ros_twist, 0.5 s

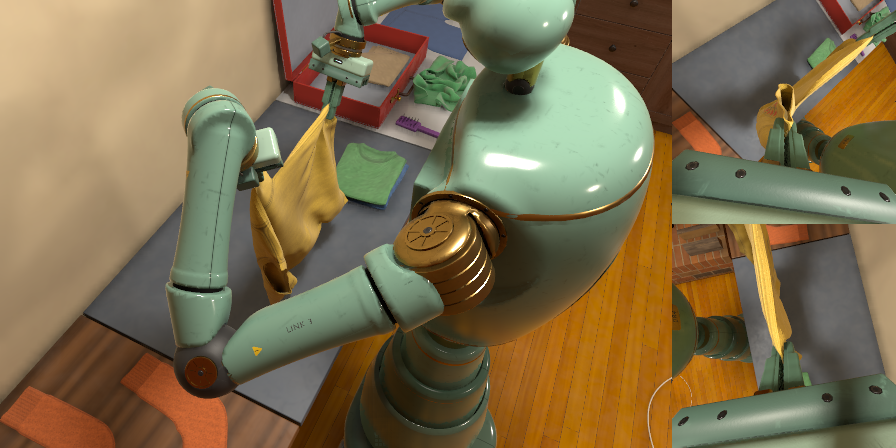R 373 -119 1198, 8 42 -90, 100 0 9, 3. L 368 153 1267, 15 -46 -88, -79 -59 17, 3. Base. Camera 0 624 1862, 27 -57 -78, -90 -44 1

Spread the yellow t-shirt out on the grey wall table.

right_twist: {linear: {x: -0.006, y: -0.015, z: 0.026}, angular: {x: -0.16, y: -0.02, z: -0.02}}
right_gripper: {position: 0.005}
left_twist: {linear: {x: -0.003, y: 0.022, z: -0.011}, angular: {x: 0.00, y: -0.10, z: -0.09}}
left_gripper: {position: 0.006}
cmd_vel: {linear: {x: 0.000, y: 0.000}, angular: {z: 0.000}}
